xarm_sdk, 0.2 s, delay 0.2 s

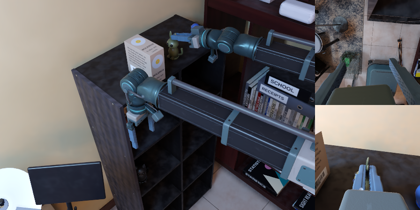R 907 -37 1351, 96 7 -29, 7 -100 0, 6. L 743 293 1181, 0 -1 -100, 17 -99 1, 80. Camera 191 676 1964, 56 -46 -69, -68 -73 -7
right.set_servo_cartesian([906.7, -36.8, 1351.3, -179.4, -73.4, 3.5])
right.set_gripper_position(63)
left.set_servo_cartesian([742.8, 292.5, 1181.1, 179.5, 0.0, 9.8])
left.set_gripper_position(850)

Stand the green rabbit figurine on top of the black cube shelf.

right.set_servo_cartesian([906.8, -36.9, 1350.4, -179.2, -72.9, 3.2])
right.set_gripper_position(265)
left.set_servo_cartesian([743.1, 292.5, 1181.2, 179.5, 0.0, 9.8])
